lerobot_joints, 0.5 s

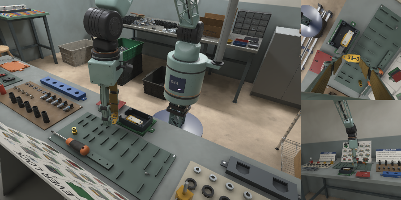R joints 0 39 99 -1 43 -113, 823 4 924, 0 -1 -100, 92 40 0, 74. Torso joints 69. Base. Camera 1242 420 1386, -72 -41 -56, -52 85 5
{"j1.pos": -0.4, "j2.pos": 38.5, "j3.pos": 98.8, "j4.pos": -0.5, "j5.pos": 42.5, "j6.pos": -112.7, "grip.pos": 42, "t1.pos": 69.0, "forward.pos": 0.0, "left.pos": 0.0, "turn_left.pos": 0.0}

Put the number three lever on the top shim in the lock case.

{"j1.pos": -2.1, "j2.pos": 36.7, "j3.pos": 102.5, "j4.pos": 0.5, "j5.pos": 40.9, "j6.pos": -69.1, "grip.pos": 39, "t1.pos": 69.0, "forward.pos": 0.0, "left.pos": 0.1, "turn_left.pos": 0.0}
